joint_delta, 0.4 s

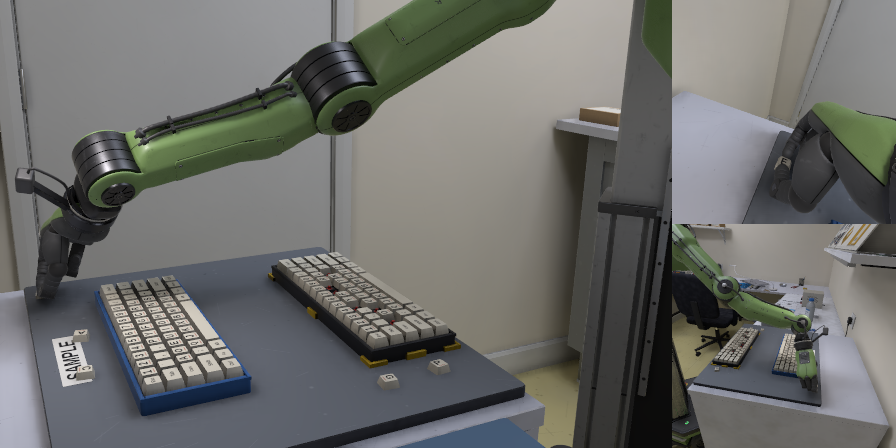R joints 30 48 33 -64 110, 403 -742 19, 27 -21 -94, -63 -78 0, 4, tips 18 32 107, 19 59 108, 6 43 70, -10 41 62. Torso joints 769. Base. Camera 1012 -24 364, -86 -43 -28, -44 90 1

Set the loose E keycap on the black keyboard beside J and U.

R504503510476499496t499502499i501496498m500501499r500500499 B500500500
